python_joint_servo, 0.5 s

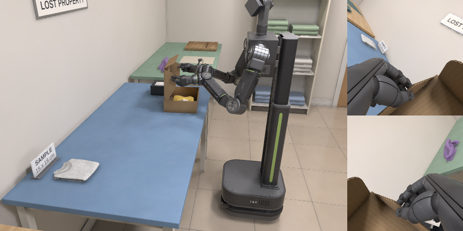R joints 15 15 -36 113 -53 -61 152, 580 -116 238, 93 37 0, 37 -93 0, 0, tips 13 34 105, 21 45 105, 6 46 105, -9 35 47, -18 35 43. L joints 15 17 -38 114 125 68 -26, 568 133 238, 96 -29 0, -29 -96 0, 1, tips 13 -35 104, 20 -48 106, 5 -51 103, -9 -35 47, -18 -35 43. Torso joints 755. Base. Camera 227 1909 821, 17 -89 -42, -98 -19 -1
right.servo_j([0.253, 0.258, -0.622, 1.967, -0.930, -1.062, 2.650])
right.gripper.move(0.000)
right.move_thumb(0.013, 0.034, 0.105)
right.move_index(0.021, 0.045, 0.105)
right.move_middle(0.006, 0.046, 0.105)
right.move_ring(-0.009, 0.035, 0.047)
right.move_little(-0.018, 0.035, 0.043)
left.servo_j([0.267, 0.300, -0.672, 1.995, 2.178, 1.195, -0.451])
left.gripper.move(0.001)
left.move_thumb(0.013, -0.035, 0.104)
left.move_index(0.020, -0.048, 0.106)
left.move_middle(0.005, -0.051, 0.103)
left.move_ring(-0.009, -0.035, 0.047)
left.move_little(-0.018, -0.035, 0.043)
torso.move(0.755)
base.move(0.000, 0.000, 0.000)

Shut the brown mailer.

right.servo_j([0.226, 0.246, -0.639, 1.978, -0.971, -1.078, 2.662])
right.move_thumb(0.015, 0.053, 0.097)
right.move_index(0.018, 0.037, 0.101)
right.move_middle(0.005, 0.037, 0.101)
right.move_ring(-0.009, 0.036, 0.047)
right.move_little(-0.018, 0.035, 0.042)
left.servo_j([0.216, 0.253, -0.655, 2.000, 2.121, 1.176, -0.465])
left.gripper.move(0.000)
left.move_thumb(0.014, -0.048, 0.099)
left.move_index(0.016, -0.033, 0.100)
left.move_middle(0.005, -0.052, 0.102)
left.move_little(-0.018, -0.035, 0.042)
